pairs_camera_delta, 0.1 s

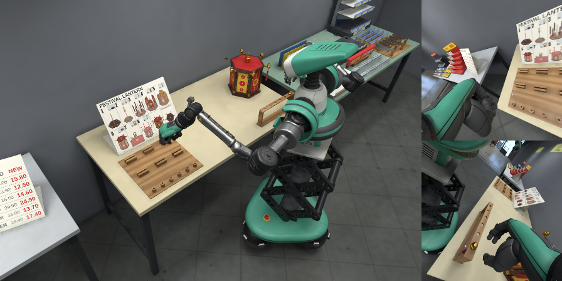R 495 -364 2021, -4 72 69, -80 39 -46, 30, tips 15 25 124, 24 69 125, 6 69 126, -10 40 66, -21 39 60. L -177 9 1415, -3 71 70, 100 5 0, 0, tips 21 -44 80, 17 -46 124, 6 -44 74, -10 -40 67, -22 -39 60. Base. Camera 1323, 3 -72 -69

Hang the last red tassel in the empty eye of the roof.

R: position x=+9 y=+23 z=+7 rotation rx=+0.0 ry=-3.0 rz=-3.2 grip=-1 thumb thumb_x=+0 thumb_y=+1 thumb_z=+0 index index_x=+0 index_y=-1 index_z=+0 middle middle_x=+0 middle_y=+0 middle_z=+0 ring ring_x=+0 ring_y=+0 ring_z=+0 little little_x=+0 little_y=+0 little_z=+0 | L: position x=+0 y=+0 z=+0 rotation rx=-0.1 ry=+0.1 rz=+0.0 thumb thumb_x=+0 thumb_y=+0 thumb_z=+0 index index_x=+0 index_y=-1 index_z=+0 middle middle_x=+0 middle_y=+0 middle_z=+0 ring ring_x=+0 ring_y=+0 ring_z=+0 little little_x=+0 little_y=+0 little_z=+0 | base forward=+0 left=+0 turn_left=+0.0
